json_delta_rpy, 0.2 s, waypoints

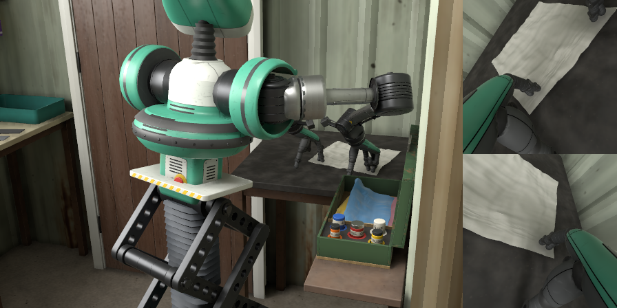R 551 -199 798, -4 1 -100, 99 -14 -4, 96, tips 15 -12 123, 24 106 124, 6 106 125, -10 40 66, -21 39 59. L 537 -10 797, -4 1 -100, -97 22 4, 96, tips 16 12 123, 24 -105 125, 6 -106 125, -10 -40 66, -21 -39 59. Base. Camera -980 -988 1487, 71 62 -34, 65 -76 -3

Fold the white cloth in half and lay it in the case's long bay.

{"right": {"position": {"x": -18.4, "y": 3.9, "z": -1.4}, "rotation": {"roll": -0.2, "pitch": 0.4, "yaw": -0.7}, "thumb": {"thumb_x": 0.0, "thumb_y": -0.2, "thumb_z": 0.7}, "index": {"index_x": 0.1, "index_y": 0.1, "index_z": 0.0}, "middle": {"middle_x": -0.9, "middle_y": -3.9, "middle_z": 0.7}, "ring": {"ring_x": 0.0, "ring_y": 0.5, "ring_z": -0.1}, "little": {"little_x": 0.2, "little_y": -0.1, "little_z": 0.1}}, "left": {"position": {"x": -12.8, "y": 5.7, "z": -1.9}, "rotation": {"roll": -0.2, "pitch": 0.4, "yaw": -0.6}, "thumb": {"thumb_x": -0.1, "thumb_y": 0.3, "thumb_z": 0.5}, "index": {"index_x": 0.1, "index_y": -1.6, "index_z": 0.2}, "middle": {"middle_x": 0.0, "middle_y": 4.9, "middle_z": 1.9}, "ring": {"ring_x": -0.1, "ring_y": 0.0, "ring_z": 0.1}, "little": {"little_x": 0.9, "little_y": -0.2, "little_z": -0.8}}}
